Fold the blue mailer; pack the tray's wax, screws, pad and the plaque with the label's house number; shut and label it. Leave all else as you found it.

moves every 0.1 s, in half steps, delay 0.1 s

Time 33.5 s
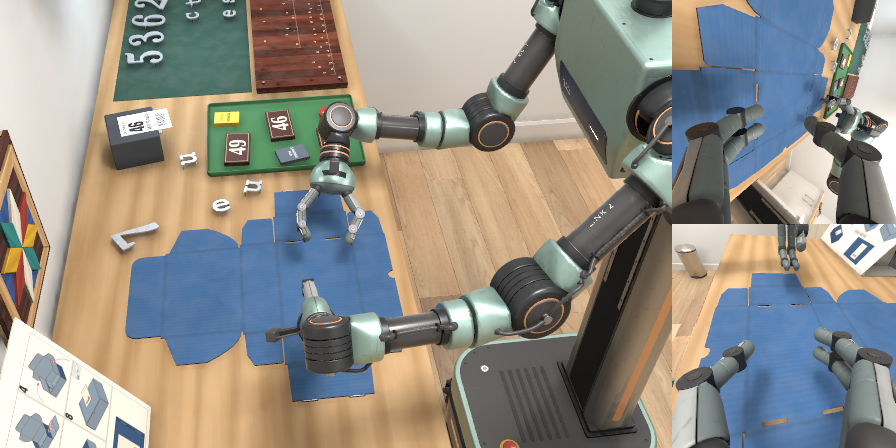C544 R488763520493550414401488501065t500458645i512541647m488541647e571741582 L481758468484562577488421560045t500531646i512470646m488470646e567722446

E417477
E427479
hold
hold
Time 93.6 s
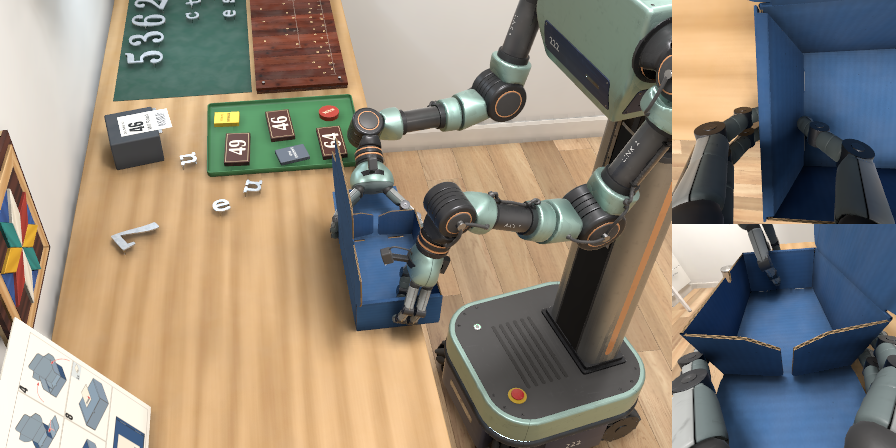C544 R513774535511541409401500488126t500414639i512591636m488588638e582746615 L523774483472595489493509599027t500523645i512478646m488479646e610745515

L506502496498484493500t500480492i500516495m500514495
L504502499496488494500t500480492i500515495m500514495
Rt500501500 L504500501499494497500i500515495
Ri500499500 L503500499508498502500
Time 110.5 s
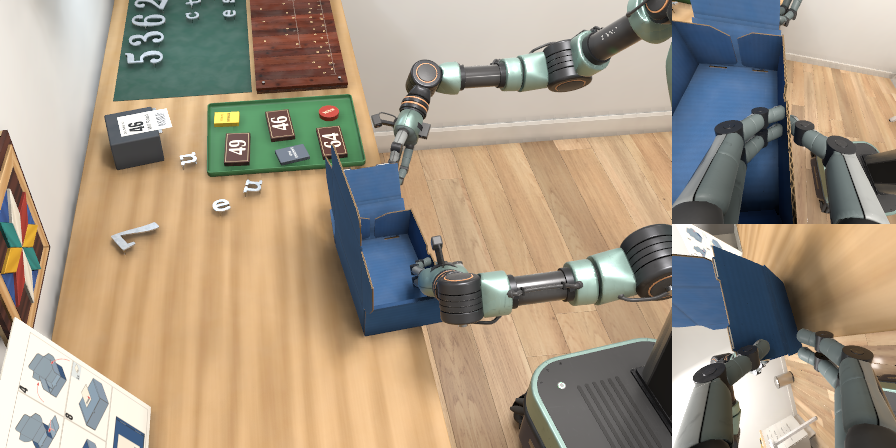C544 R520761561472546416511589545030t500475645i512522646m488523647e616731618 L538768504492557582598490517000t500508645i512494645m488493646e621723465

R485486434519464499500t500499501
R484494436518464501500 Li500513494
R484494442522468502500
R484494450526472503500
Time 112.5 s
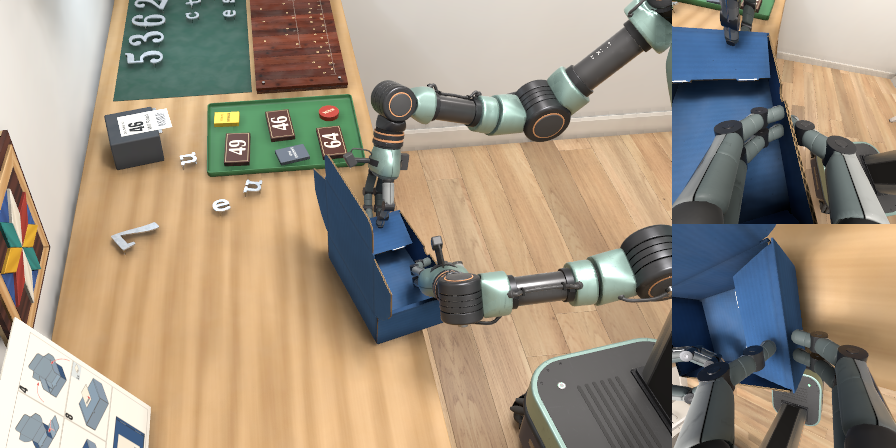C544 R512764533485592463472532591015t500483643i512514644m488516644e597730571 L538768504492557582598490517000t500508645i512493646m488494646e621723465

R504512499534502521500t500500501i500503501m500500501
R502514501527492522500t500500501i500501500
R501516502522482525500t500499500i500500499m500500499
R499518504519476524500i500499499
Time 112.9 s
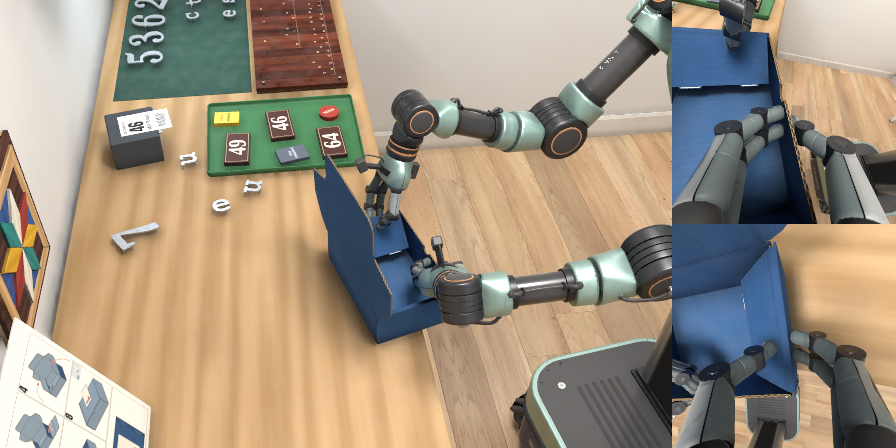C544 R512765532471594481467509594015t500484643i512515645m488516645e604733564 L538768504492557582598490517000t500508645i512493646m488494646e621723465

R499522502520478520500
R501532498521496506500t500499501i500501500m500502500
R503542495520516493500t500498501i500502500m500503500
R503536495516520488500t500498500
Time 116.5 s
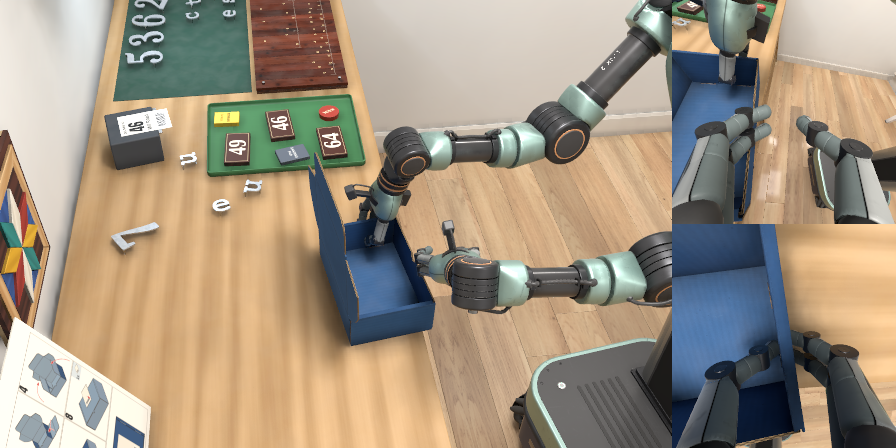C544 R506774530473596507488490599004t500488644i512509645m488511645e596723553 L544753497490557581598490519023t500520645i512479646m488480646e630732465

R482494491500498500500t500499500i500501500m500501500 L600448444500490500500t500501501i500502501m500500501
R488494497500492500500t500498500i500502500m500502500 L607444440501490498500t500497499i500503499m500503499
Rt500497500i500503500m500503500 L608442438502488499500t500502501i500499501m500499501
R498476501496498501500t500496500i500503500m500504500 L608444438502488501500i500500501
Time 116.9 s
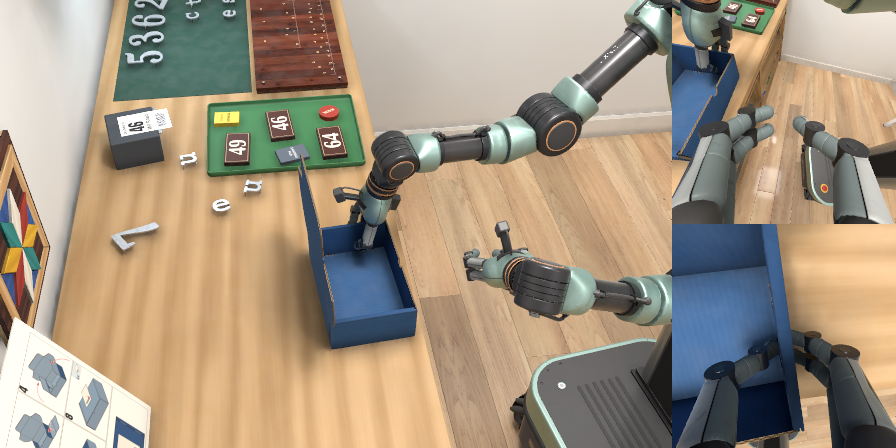C544 R502774528474596507489490599008t500487644i512511645m488512645e593720552 L562744487484558580596490526020t500519645i512481646m488481646e643740460

R493446502488498499500t500490501i500511501m500510501 L608444436502490501500
R491424504482498497500i500511501m500510501 L583458454502494499500
R490424506478496496500t500492501i500510501m500508501 L538478481
R485434502476496496500
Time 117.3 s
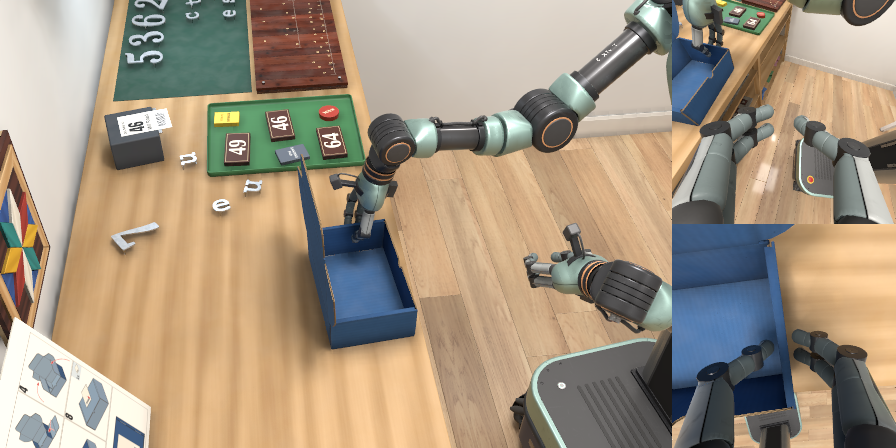C544 R501765528474597500487496599024t500479645i512519646m488520646e591719554 L582734475478558579594490534021t500520645i512481647m488481646e661743441

R478446496472494495500i500503500m500503500
R482466483470494494500 L498500501500500500500
R486482467472494497500t500499500i500501500m500501500
R494492469482496499500
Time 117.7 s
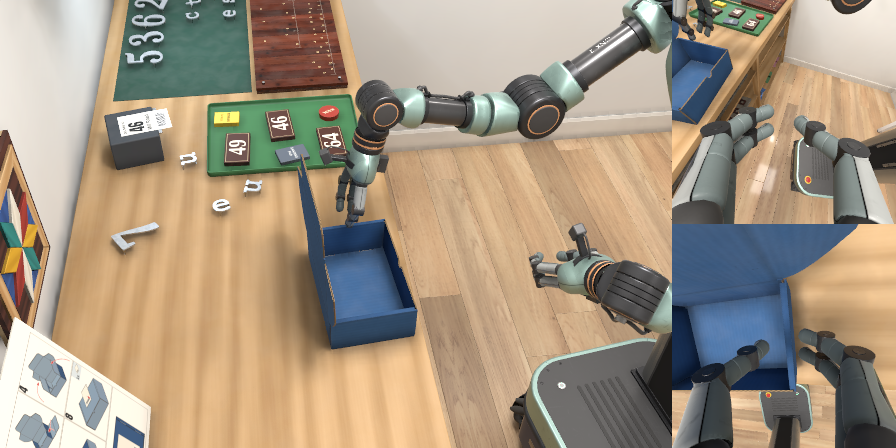C544 R497754525479595479483518597033t500475645i512524646m488525646e584713560 L582733475478557579594489534021t500520645i512481647m488481646e662743440

R498496485492498500500
R501498498
hold
hold
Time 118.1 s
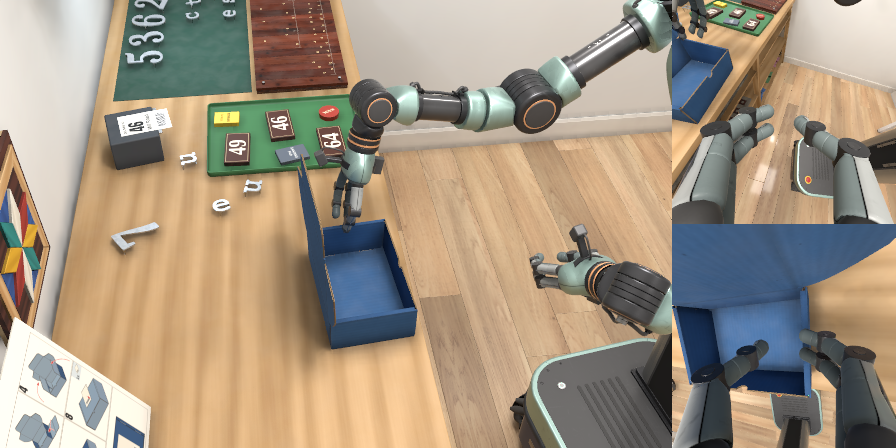C544 R496754522479594473482523596033t500474645i512525646m488525646e584712560 L582733475478557579594489534021t500520645i512481647m488481646e662743440

hold
hold
L501498502
R503500503
hold
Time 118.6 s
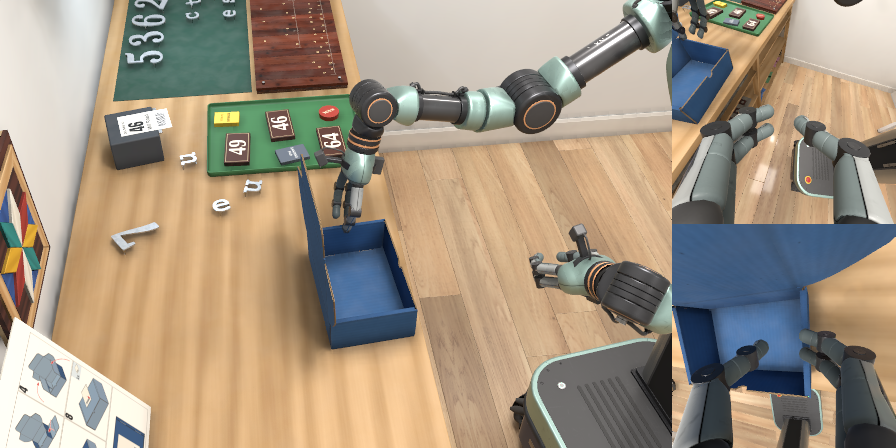C544 R496754522479594473482523596033t500474645i512525646m488525646e584712560 L582733475478557579594489534021t500520645i512481647m488481646e661743440

L503498503
R502496501
R501500498500498500500
R495512495500490500500
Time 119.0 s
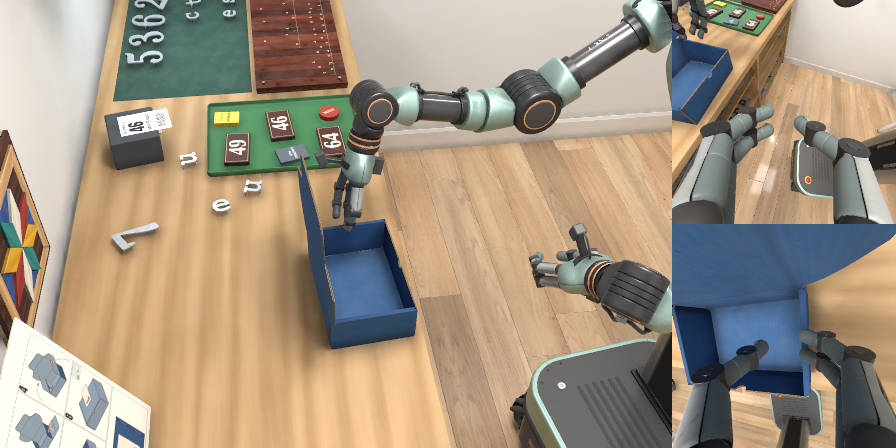C544 R496754522479594473482523596033t500474645i512525646m488525646e584712560 L582733475478557579594489534021t500520645i512481647m488481646e662743440

R492522492500484500500
R495522495500488500500
R501518498
R504518501 L502498501
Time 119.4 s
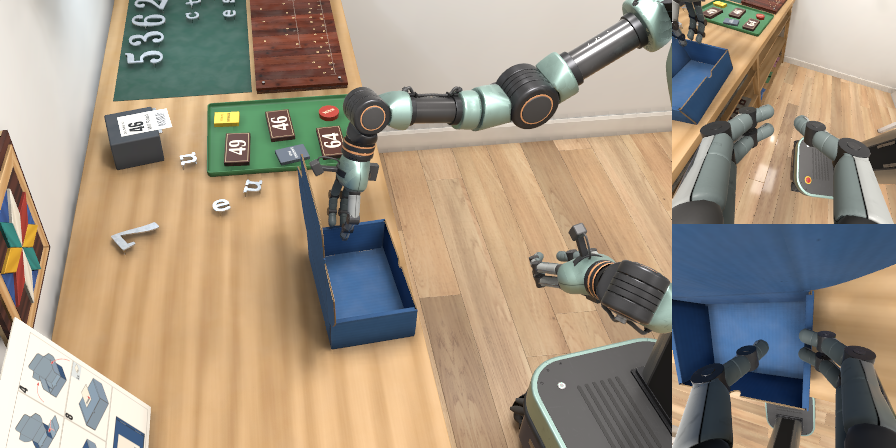C544 R495758521482594472475523594032t500474645i512525646m488523646e582709559 L583733475478557579594489534021t500520645i512481647m488481646e662743440

R504522501m500503501
R504526501m500505502
R504530501m500507503
R506528500m500509504
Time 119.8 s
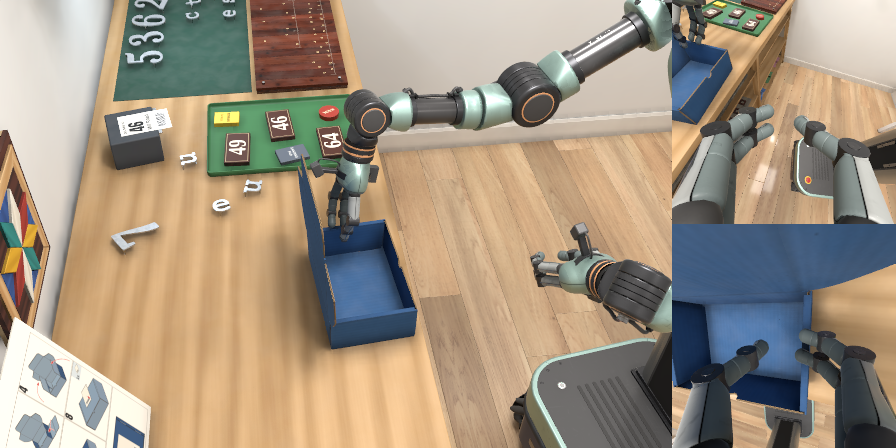C544 R494759521481594472474523594030t500474645i512524646m488519643e582708559 L583733475478557579594490534021t500520645i512481647m488481646e661743440

Rm500511505
Rm500513506
Ri500502501m500514507
R507514498m500516507
R507482498i500501500m500517506
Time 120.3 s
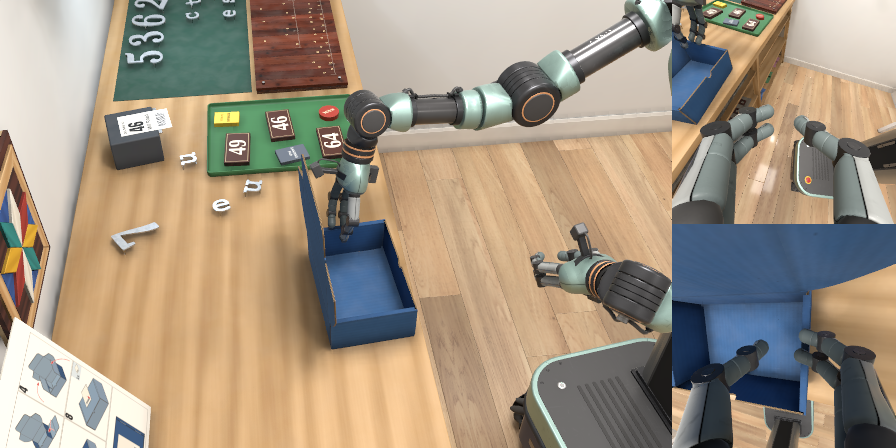C544 R494759521481594472474522594031t500474645i512525647m488519645e581708559 L583733475478557579594490534021t500520645i512481647m488481646e661743440

R509452513499494498500t500494501i500506500m500524505
R520436555503480503500t500485501i500514500m500531500
R536440597511468507500t500485500i500515500m500515498
R547466620512460507500m500502497
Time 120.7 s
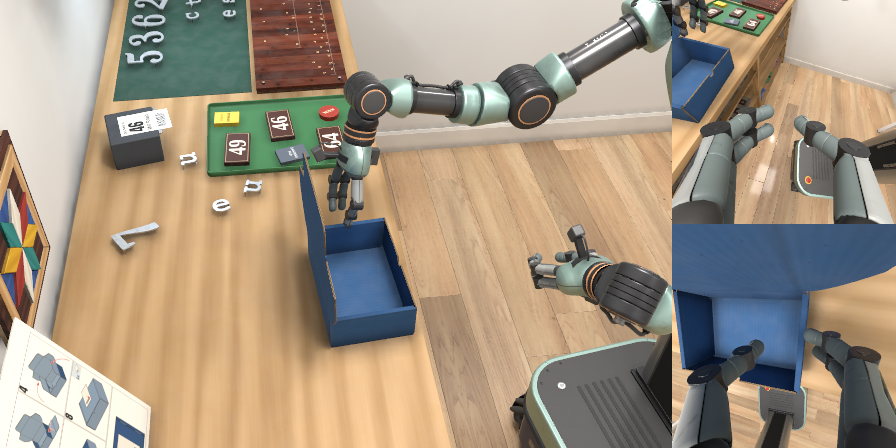C544 R498749530483595474463519591062t500463646i512535647m488548649e583713564 L582733475478557579594489534021t500520645i512481647m488481646e661743440

R543482627512458507500m500493498
R536492628513458506500t500498500
R535492625514460504500
R537492626514458504500
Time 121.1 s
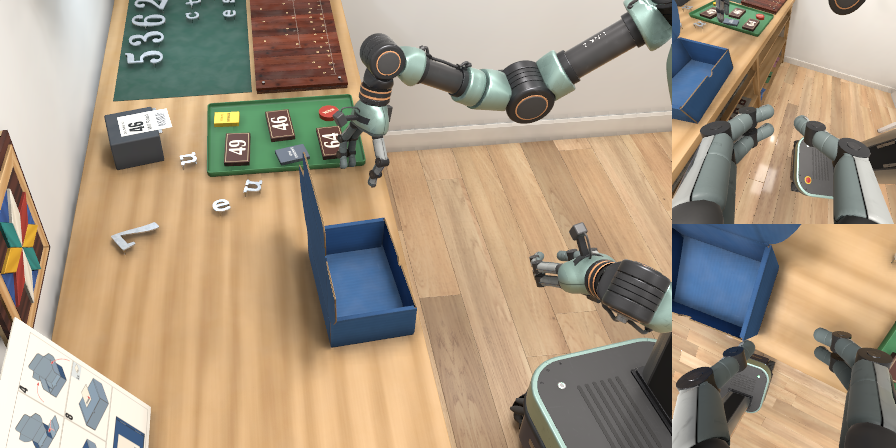C544 R504747553485596477440510580066t500458645i512540647m488542647e586719577 L583733475478557579594489534021t500520645i512481647m488481646e662743440

R537492626511458505500
R537490626511460505500
R537490626512460503500
R535492623512460501500
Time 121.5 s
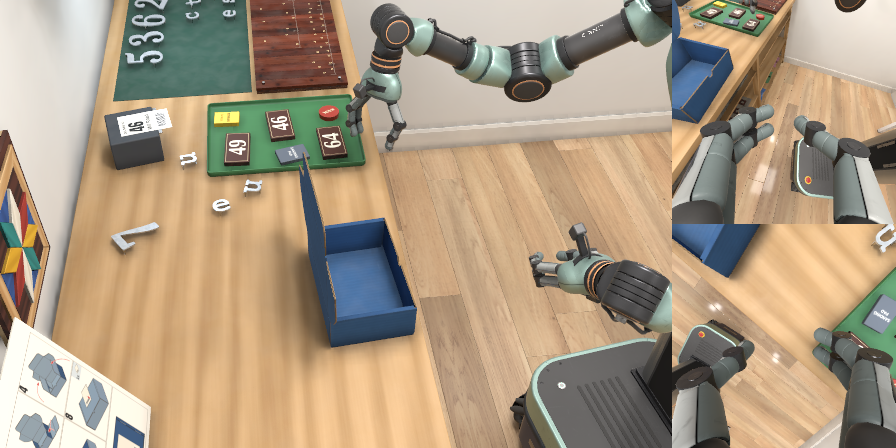C544 R511745579488597481420501559066t500458646i512541647m488542647e590721598 L582733476478557579594489534021t500520645i512481647m488481646e661743440

R535492623512458501500
R537492626510458503500
R537490624510458503500
R537490624510458501500
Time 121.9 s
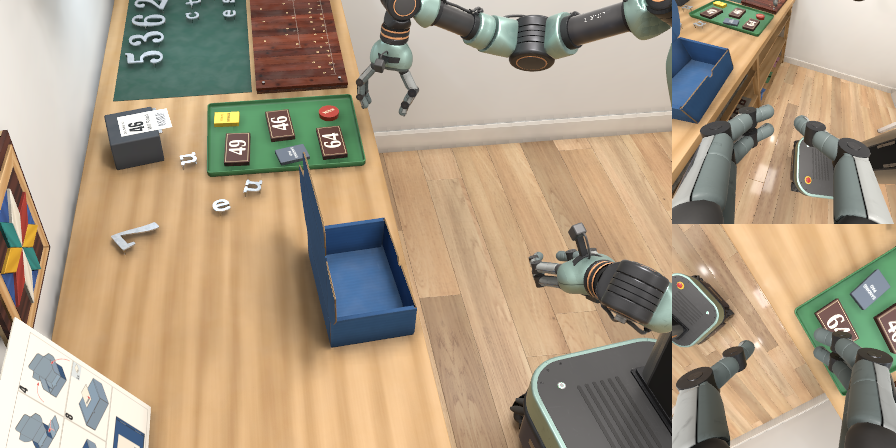C544 R518744605491599485406496533066t500458646i512541647m488542647e597716618 L582733476478557579594489534021t500520645i512481647m488481646e661743440

R537490624510458501500
R536492621510460501500
R533492610508464500500
R522494566504476499500
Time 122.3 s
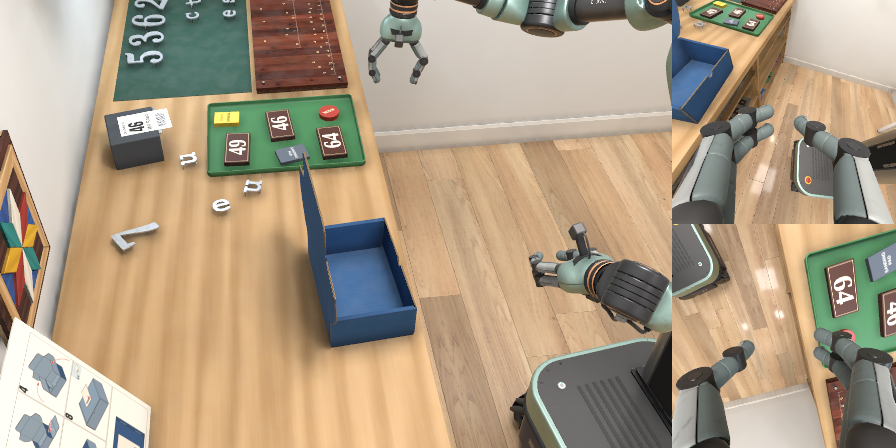C544 R525743631494599490400494504066t500458646i512541647m488542647e605706635 L582733476478557579594489534021t500520645i512481647m488481646e661743440

R509496519502492501500
hold
hold
hold
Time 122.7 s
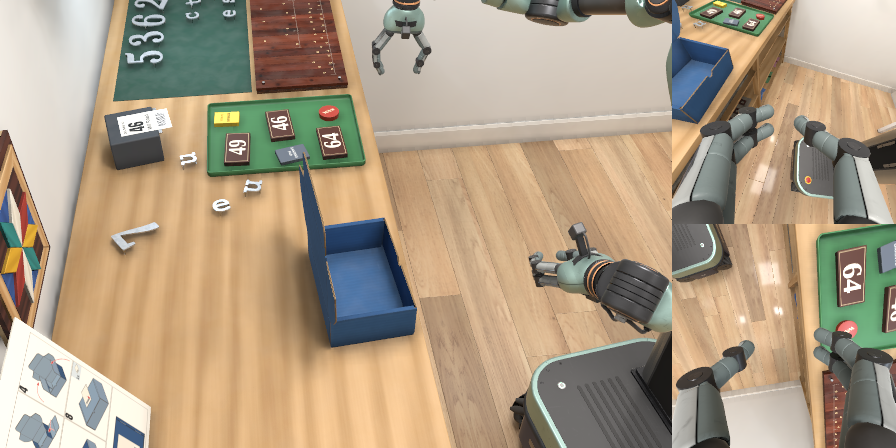C544 R527742636495599491400494497066t500458646i512541647m488542647e607703640 L582733475478557579594489534021t500520645i512481647m488481646e661743440

hold
R503498497
hold
hold
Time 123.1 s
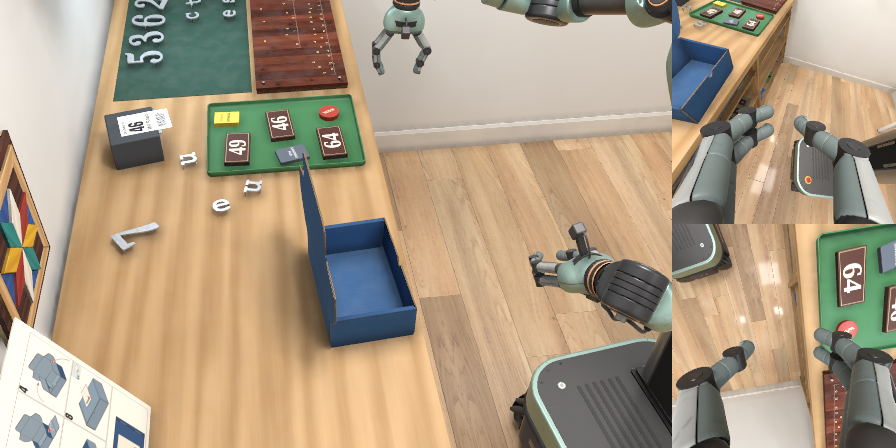C544 R527742636495599491400494497066t500458646i512541647m488542647e607703639 L582733476478557579594489534021t500520645i512481647m488481646e661743440

hold
B502499502
B511493510
B524485522
B536477532
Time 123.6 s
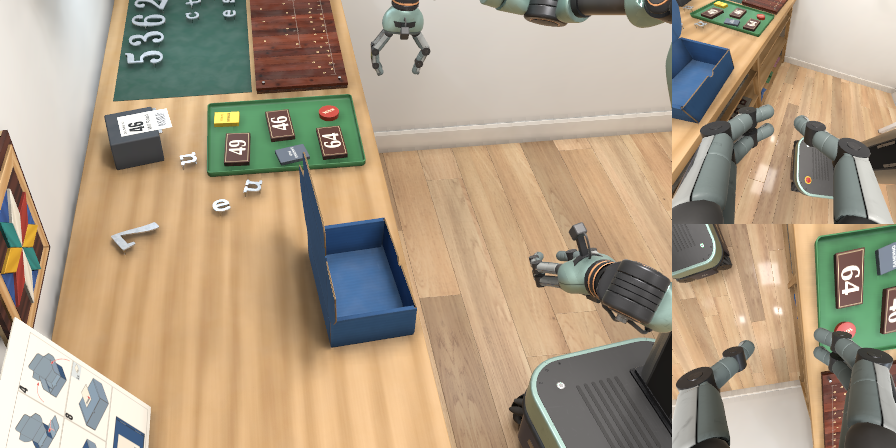C544 R525742635494599491400494496066t500458646i512541647m488542647e605703639 L582733475477557579593490535021t500520645i512481647m488481646e661743441

B541475536
B536477532
B522486520
hold
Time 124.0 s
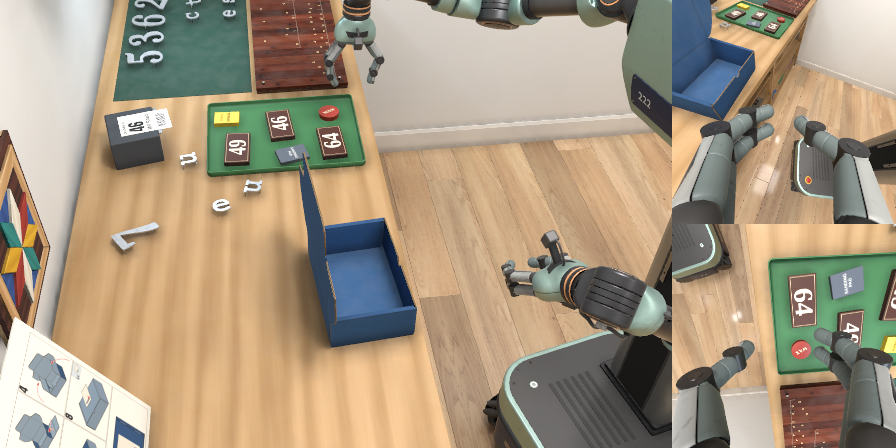C544 R493744624497599490401495486066t500458646i512541647m488542647e574703636 L566734471470557576589489544021t500520645i512481647m488481646e650743444

hold
R520486499
hold
hold
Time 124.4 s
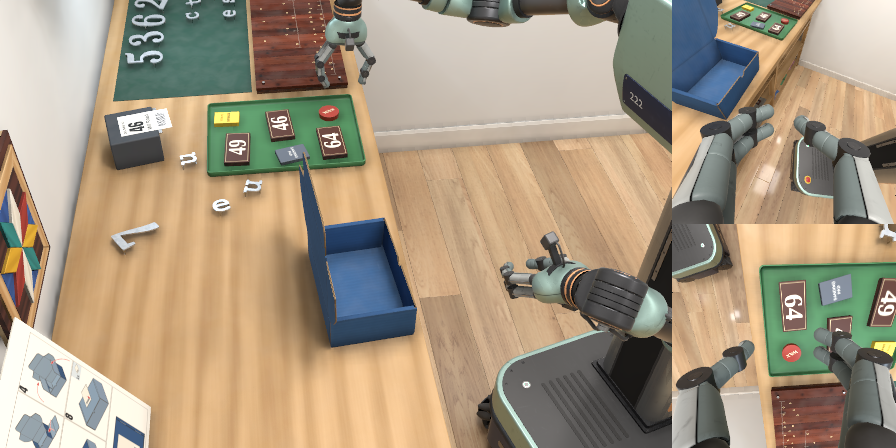C544 R496741623495599491401494486066t500458646i512541647m488542647e575702637 L570733470469557576589490544021t500520645i512481647m488481646e652743444

hold
hold
hold
hold
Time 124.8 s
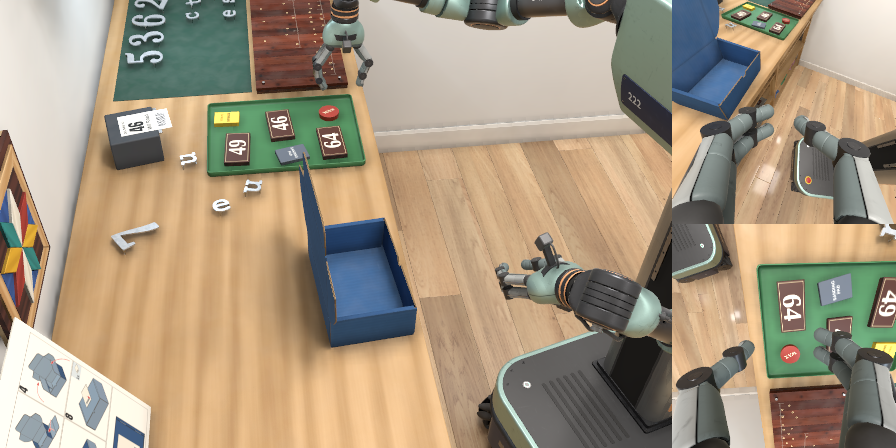C544 R494743623496599490401495486066t500458646i512541647m488542647e574703636 L567733470469557576589489544021t500520645i512481647m488481646e651743444

hold
R490520526504478500500
R478542551509456499500
R475552563511446500500
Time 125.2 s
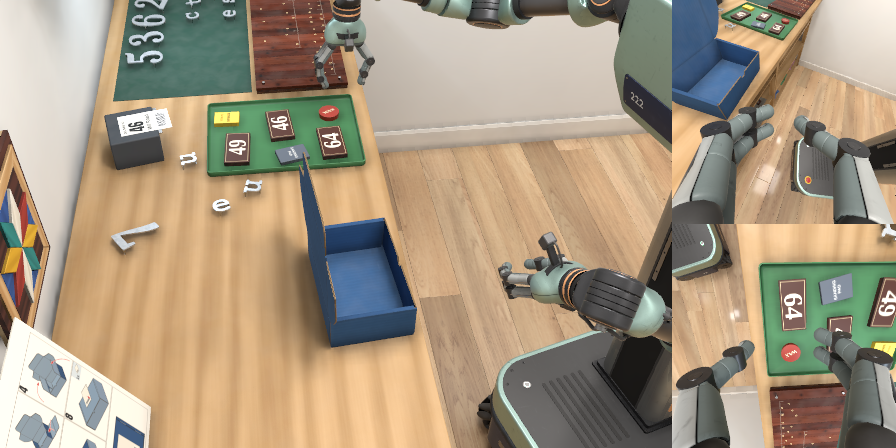C544 R494743625496600492402494481066t500458646i512541647m488542647e574703635 L568733470469557576589489544021t500520645i512481647m488481646e651743444

R476550566511446500500
R476548566511446500500
R478548560510448497500
R487542538507466498500
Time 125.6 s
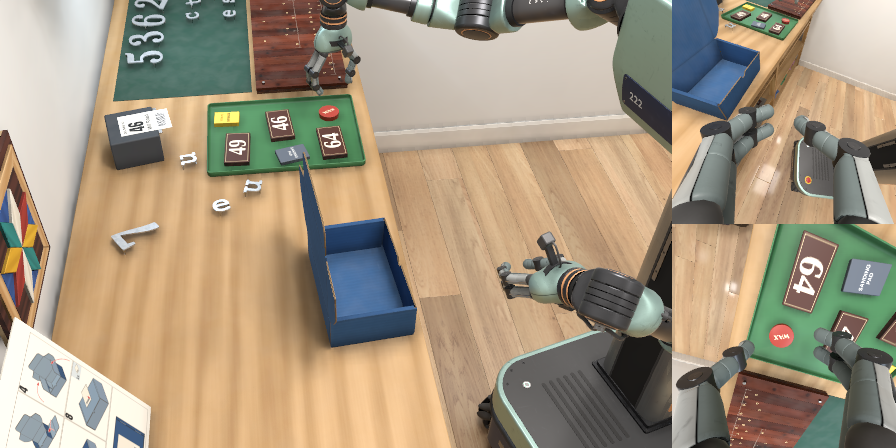C544 R488754638499600497416498445066t500458646i512541647m488542647e567704628 L568733470469557576589489544021t500520645i512481647m488481646e651743444

R497534514
R501522503
R504512500
R503502499
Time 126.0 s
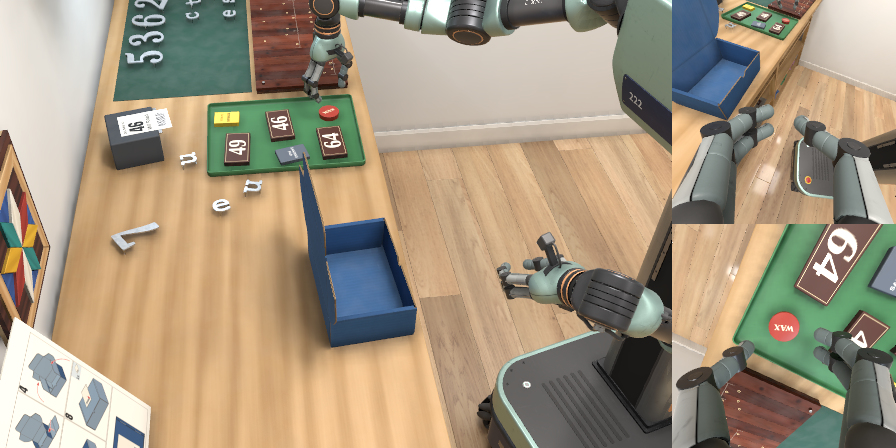C544 R486762643500600500425500433066t500458646i512541647m488541647e563703623 L568733470469557576589489544021t500520645i512481647m488481646e651743444

hold
hold
hold
hold
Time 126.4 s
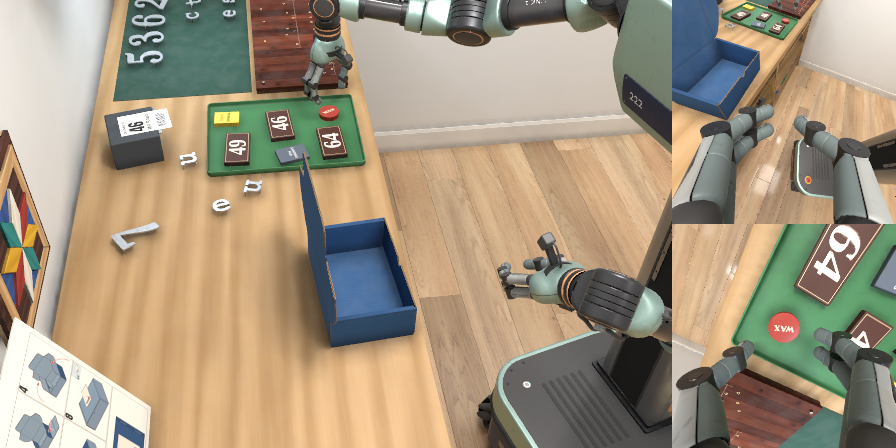C544 R486763643500600500425500434066t500458646i512541647m488542647e563704623 L568733470469557576589489544021t500520645i512481647m488481646e651743444

hold
R504522500
R503548499
R503562497500498500500
R501556498
